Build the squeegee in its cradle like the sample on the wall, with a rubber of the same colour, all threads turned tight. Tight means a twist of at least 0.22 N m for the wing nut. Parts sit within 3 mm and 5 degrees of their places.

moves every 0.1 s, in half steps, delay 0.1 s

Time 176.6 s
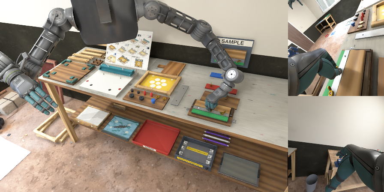C539 R408617387551586498553466422096t515488623i521606624m504606625r487607622e339633476 L577711466500600498594500534000t527456622i515437625m507455563r490457556e573629548

hold
L497502506503482500500t491499500
L494504508504454501500t490505501i500503499m500500502r500501503
L494502508503432503500t491514502i500496500m499501505r500503506
L496498507500426503500t491519502i500493500m499501510r500501507
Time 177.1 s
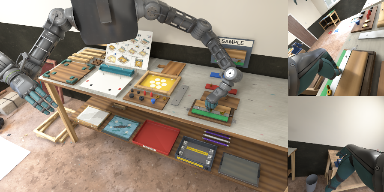C539 R408617387552586498553466422096t515488623i521606624m504606625r487607622e339633476 L577711466501600500588500548000t524457622i515437625m507455563r490457556e574627552

L499488504500432500500t493520503i500492501m500501506r500501506e517446548
L499476499500446500500t496512501i500494501m500500503r500500505e518440533
L499466496499470501500t499504500i500498500m500500502e515448519
L500464506500492503500
L514472540508518511500i500501500m500500502
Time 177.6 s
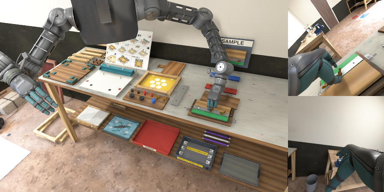C539 R408617387552586498553466422096t515488623i521606624m504606625r487607622e339633476 L577707467500600500554500584020t515477624i515429626m506457571r490459565e577615562

L526480572517540520500m500500502
L535490592521550524500
L535494595522554526500
L535502598527556524500
L533506596530556521500
